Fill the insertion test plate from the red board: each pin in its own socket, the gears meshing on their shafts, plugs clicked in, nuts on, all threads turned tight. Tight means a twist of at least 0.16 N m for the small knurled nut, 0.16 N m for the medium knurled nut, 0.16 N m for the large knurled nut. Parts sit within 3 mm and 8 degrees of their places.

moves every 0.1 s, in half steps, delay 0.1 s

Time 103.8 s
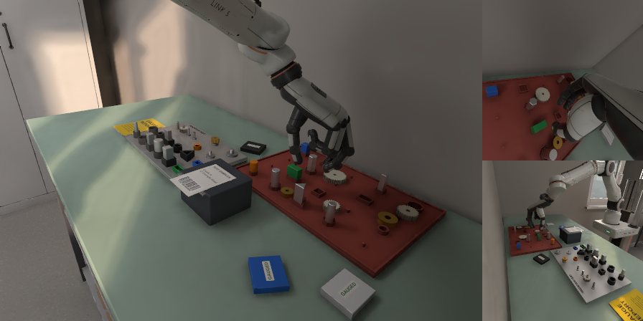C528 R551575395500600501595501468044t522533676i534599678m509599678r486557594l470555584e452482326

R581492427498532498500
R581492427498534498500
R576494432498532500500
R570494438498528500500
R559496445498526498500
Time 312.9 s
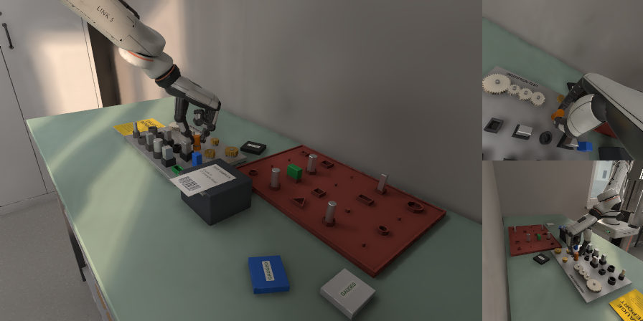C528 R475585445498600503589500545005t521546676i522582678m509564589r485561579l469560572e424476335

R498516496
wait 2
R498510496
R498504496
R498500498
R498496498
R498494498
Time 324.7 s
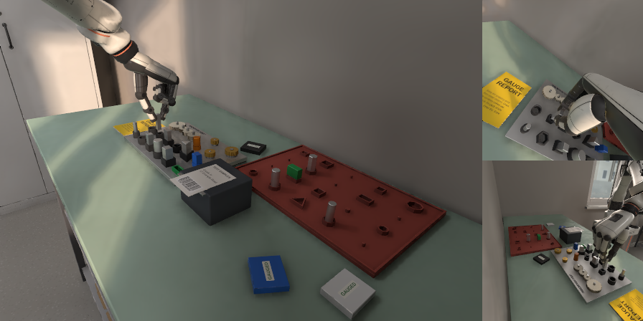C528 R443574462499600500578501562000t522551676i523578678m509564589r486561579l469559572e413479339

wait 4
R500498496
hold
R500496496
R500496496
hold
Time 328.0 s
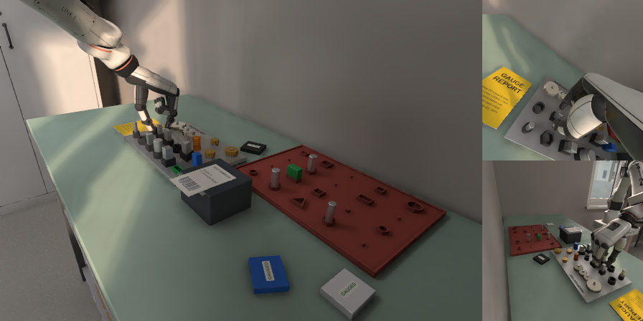C528 R444582462501600501580499560020t521537676i522594678m510563594r486559583l469557576e413481342

Rm499500508r500500503l501499506
Rl501499505
Rr500500503
Rr500500503
Rm500500501r500500503
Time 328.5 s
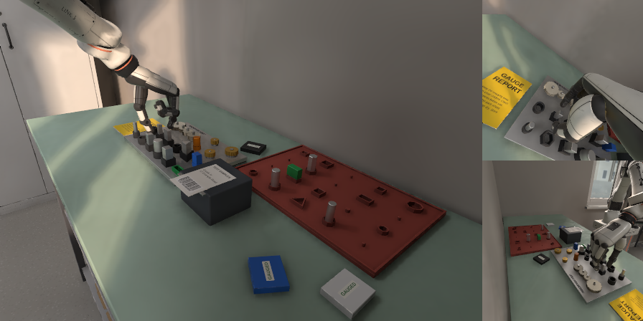C528 R444582462501600501580499560025t521534676i522599678m509562604r486558590l470555584e413481342

R500496496r500500503
R502482496
R508464494
R527454488
R547458479
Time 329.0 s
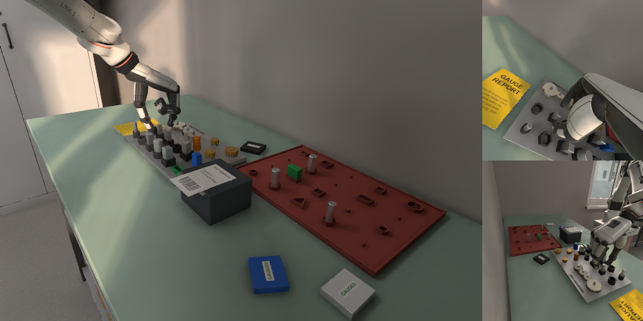C528 R445579462501600501580498560025t521534676i522599678m509562605r486558594l470555584e413480340

R568470470
R578482465
R588492461
R595494460
R595498460
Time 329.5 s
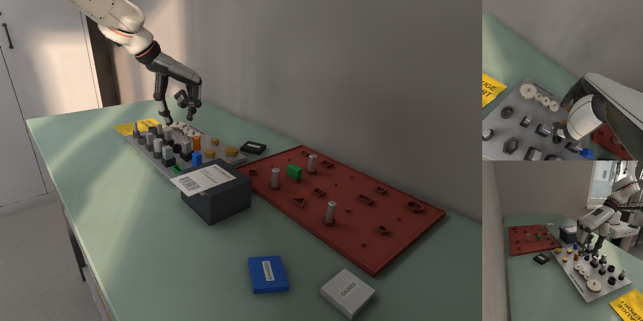C528 R466572453501600501580499560025t521534676i522599678m509562605r486558594l470555584e422474333

R595498460500500500500
R595498460
R597496460
R597496460
R597498460
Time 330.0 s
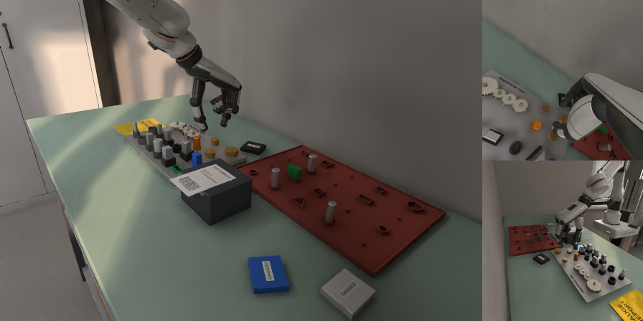C528 R492572443500600500580499560025t521534676i522599678m509562605r486558594l470555584e431473329

R597498458500500500500
R597498458
R597496460
R597498460
R597496460
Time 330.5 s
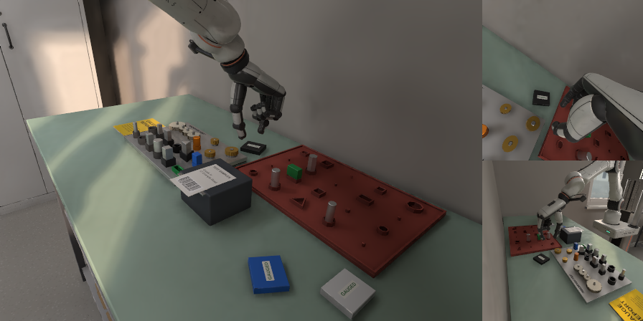C528 R515572433500600500579500561025t521534676i522599678m509562605r486558594l470555584e440475326

R597498458
R593498459
R586498463
R578498467
R568502470
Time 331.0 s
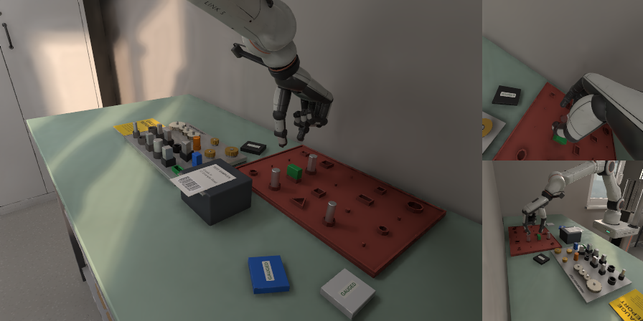C528 R541572423500600500580500561025t521534676i522599678m509562605r486558594l470555584e451480325

R549508477
R531514484
R512510493
hold
hold
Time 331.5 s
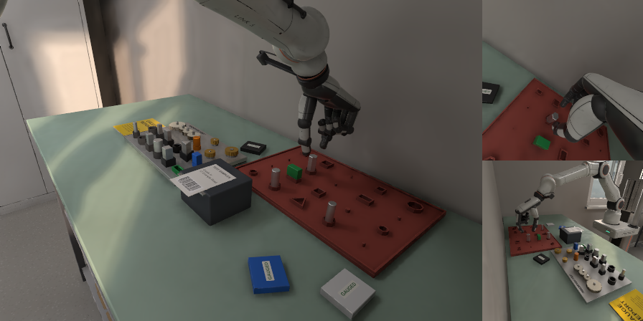C528 R553575418500600500580500561025t521534676i522599678m509562605r486558594l470555584e457485324

R498496498500500500500
hold
R500498498
hold
hold
hold
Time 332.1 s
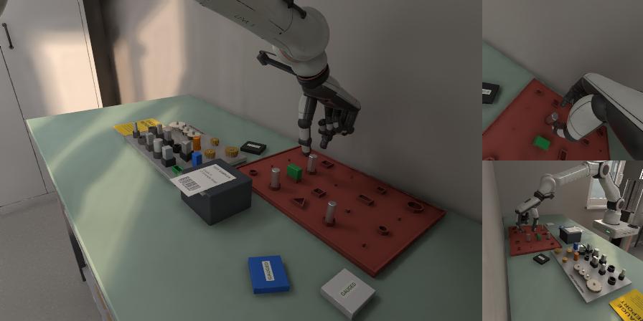C528 R553575418500600500580500560025t521534676i522599678m509562605r486558594l470555584e457485324

R498498500
hold
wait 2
R500510496t500504500i500495500
R500524496
R500530496t500504500i500495500
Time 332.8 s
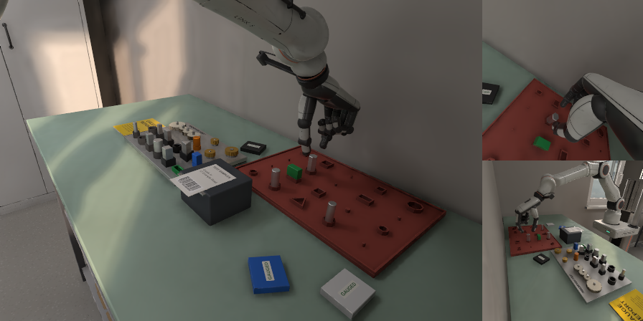C528 R553575418500600500580500560023t521535676i522598678m509562605r486558594l470555584e457485325

R500526498t500503500i500495500
R498522498t500503500i500495500
R498520498t500503500i500494500
Rt500504500i500494500
Rt500504500i500494500
